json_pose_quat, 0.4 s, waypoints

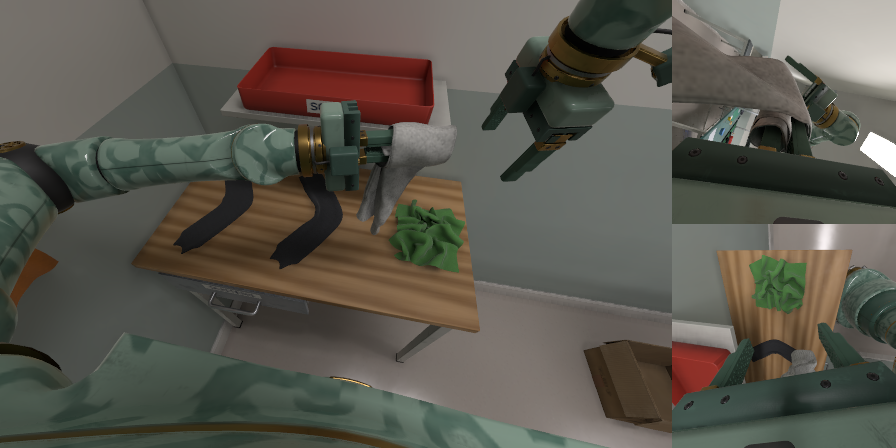R 466 -161 1196, 20 3 -98, -95 -25 -21, 84. L 426 -28 1209, 26 -97 3, 19 8 98, 8. Base. Head 11 54. Camera 116 15 1433, 57 12 -81, 20 -98 0
{"right": {"position": [0.466, -0.161, 1.196], "rotation": [0.076, -0.787, 0.608, -0.071], "gripper": 0.084}, "left": {"position": [0.426, -0.028, 1.209], "rotation": [0.718, 0.677, 0.160, 0.021], "gripper": 0.008}, "base": [0.000, 0.000, 0.000], "head": [0.199, 0.949]}

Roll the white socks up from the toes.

{"left": {"position": [0.427, -0.028, 1.208], "rotation": [0.681, 0.581, 0.383, -0.228], "gripper": 0.009}}
